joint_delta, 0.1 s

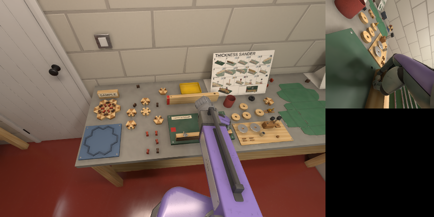R joints -18 76 72 -46 -95 83, 552 13 47, -32 -26 -91, 37 -92 13, 4, tips 16 32 122, 16 64 122, 6 36 87, -8 31 78, -18 32 70. Torso joints 697. Base. Camera 27 197 829, 57 20 -80, 33 -94 0

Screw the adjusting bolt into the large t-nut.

R445447511351456616496t501511496i501495498m500499497r500499496l501500497 B500500500
